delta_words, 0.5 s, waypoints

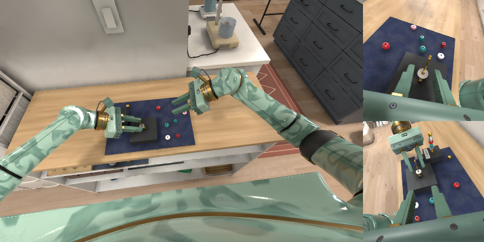R -20 453 334, -82 57 -3, -5 -2 100, 31. L -175 538 307, 79 58 21, 26 0 -97, 34. Base. Camera 621, 0 86 52, 100 0 0

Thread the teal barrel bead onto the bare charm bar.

R right 1 down 109 away 24 cw 7 tipright 1 close 3 L left 98 up 60 near 11 ccw 13 B500500500
